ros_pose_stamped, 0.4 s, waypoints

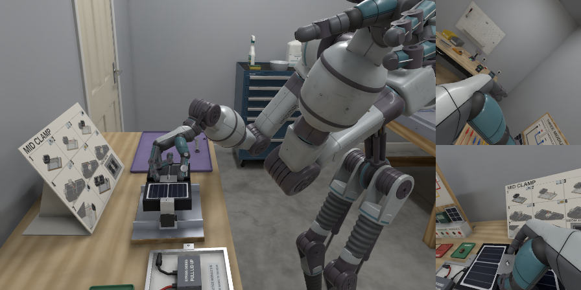R 734 -3 137, 20 68 -71, 96 -29 -1, 31, tips 21 23 153, 22 92 155, 9 56 79. L 637 527 579, 97 7 -24, 7 -100 -1, 119, tips 21 14 152, 30 -130 154, 6 -130 154. Base. Camera 941 859 612, -36 -85 -39, -93 38 3
right_pose: {position: {x: 0.7336, y: -0.0033, z: 0.1375}, orientation: {x: -0.743, y: -0.548, z: -0.307, w: 0.230}}
right_gripper: {position: 0.0309}
right_thumb: {thumb_x: 0.0214, thumb_y: 0.0226, thumb_z: 0.1531}
right_index: {index_x: 0.0217, index_y: 0.0921, index_z: 0.1548}
right_middle: {middle_x: 0.0089, middle_y: 0.0556, middle_z: 0.0789}
left_pose: {position: {x: 0.6366, y: 0.5266, z: 0.5787}, orientation: {x: -0.786, y: -0.023, z: -0.618, w: 0.026}}
left_gripper: {position: 0.1190}
left_thumb: {thumb_x: 0.0215, thumb_y: 0.0136, thumb_z: 0.1519}
left_index: {index_x: 0.0299, index_y: -0.1296, index_z: 0.1536}
left_middle: {middle_x: 0.0058, middle_y: -0.1301, middle_z: 0.1545}
base: {forward: 0.0000, left: 0.0000, turn_left: 0.000}

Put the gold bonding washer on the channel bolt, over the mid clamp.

right_pose: {position: {x: 0.7338, y: -0.0038, z: 0.1385}, orientation: {x: -0.743, y: -0.548, z: -0.307, w: 0.230}}
right_gripper: {position: 0.0366}
right_thumb: {thumb_x: 0.0214, thumb_y: 0.0189, thumb_z: 0.1531}
right_index: {index_x: 0.0217, index_y: 0.0959, index_z: 0.1548}
right_middle: {middle_x: 0.0090, middle_y: 0.0557, middle_z: 0.0789}
left_thumb: {thumb_x: 0.0213, thumb_y: 0.0135, thumb_z: 0.1519}
left_index: {index_x: 0.0299, index_y: -0.1295, index_z: 0.1536}
left_middle: {middle_x: 0.0058, middle_y: -0.1300, middle_z: 0.1545}
base: {forward: 0.0000, left: -0.0001, turn_left: 0.000}
